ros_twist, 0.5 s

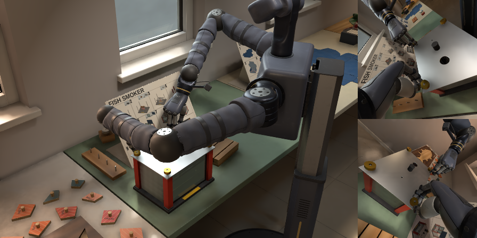R 415 42 184, -2 3 -100, 29 96 2, 13, tips 11 35 124, 25 66 126, 6 59 124, -10 43 56, -22 42 51. L 512 234 185, 2 -1 -100, 24 97 -1, 0, tips 13 -43 122, 23 -54 125, 6 -54 124, -10 -43 56, -22 -42 51. Base. Camera -74 1307 1062, 30 -79 -53, -94 -35 -1

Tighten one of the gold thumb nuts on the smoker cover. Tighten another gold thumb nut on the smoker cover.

right_twist: {linear: {x: 0.000, y: 0.000, z: 0.000}, angular: {x: 0.00, y: 0.00, z: 0.00}}
right_gripper: {position: 0.029}
right_thumb: {thumb_x: -0.001, thumb_y: -0.031, thumb_z: 0.002}
right_index: {index_x: 0.002, index_y: 0.023, index_z: 0.000}
right_middle: {middle_x: 0.000, middle_y: 0.024, middle_z: 0.002}
right_ring: {ring_x: 0.000, ring_y: -0.002, ring_z: 0.008}
right_little: {little_x: -0.001, little_y: -0.002, little_z: 0.006}
left_twist: {linear: {x: 0.000, y: 0.000, z: 0.000}, angular: {x: 0.00, y: 0.00, z: 0.00}}
left_gripper: {position: 0.038}
left_thumb: {thumb_x: 0.001, thumb_y: 0.058, thumb_z: 0.008}
left_index: {index_x: 0.002, index_y: -0.039, index_z: 0.003}
left_middle: {middle_x: 0.001, middle_y: -0.035, middle_z: 0.003}
left_ring: {ring_x: 0.000, ring_y: 0.005, ring_z: 0.017}
left_little: {little_x: 0.001, little_y: 0.004, little_z: 0.012}
cmd_vel: {linear: {x: 0.000, y: 0.000}, angular: {z: 0.000}}
